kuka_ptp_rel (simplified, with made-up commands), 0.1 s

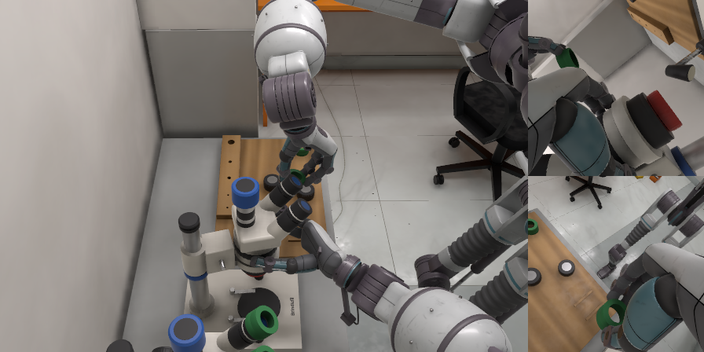R joints 121 18 -97 107 -66 95 68, 542 60 1095, 32 4 -95, -89 -34 -31, 35, tips 21 29 153, 34 84 155, 9 84 154. L joints 103 77 -119 132 102 37 -129, 621 214 1066, 99 -4 10, 4 100 0, 81, tips 21 -7 153, 34 -109 155, 9 -109 155. Torso joints 497. Base. Camera 618 868 1893, 0 -71 -70, -100 1 0

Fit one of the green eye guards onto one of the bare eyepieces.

R: PTP_REL {A1 1.52, A2 -1.27, A3 1.22, A4 1.29, A5 -0.06, A6 -0.21, A7 2.45}
R: GRIP(20.0)
L: PTP_REL {A1 -0.12, A2 -0.06, A3 -0.06, A4 -0.10, A5 -0.13, A6 0.08, A7 0.11}
L: GRIP(66.7)
